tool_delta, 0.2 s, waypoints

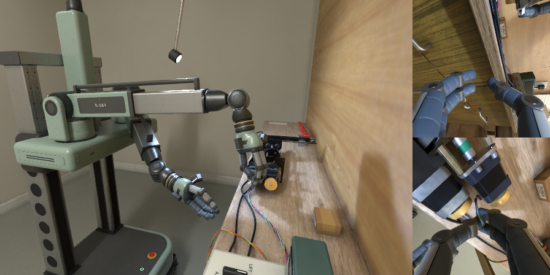R 146 307 627, 20 93 -30, 57 -35 -74, 0, tips 0 -2 144, 12 1 146, -12 1 145. L 17 393 607, 76 24 -60, -1 -92 -38, 16, tips 0 17 145, 12 -16 147, -12 -16 147. Camera 1224, 0 27 96, 100 0 0

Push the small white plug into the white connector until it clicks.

R500500500t500508497i500492496m500493497 L474491505506500477501t500500500i500500500m500500500
